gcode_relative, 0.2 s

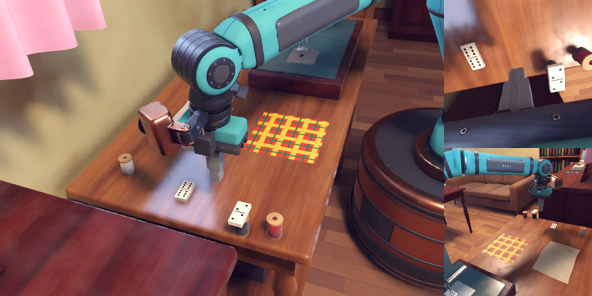R 786 -523 93, 0 0 -100, 0 100 0, 0. Camera 1287 -272 587, -71 -34 -61, -38 92 -6

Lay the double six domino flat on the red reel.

G91 G1 X-4.1 Y-21.2 Z-7.8 A0.0 B0.1 C0.5 S40.0
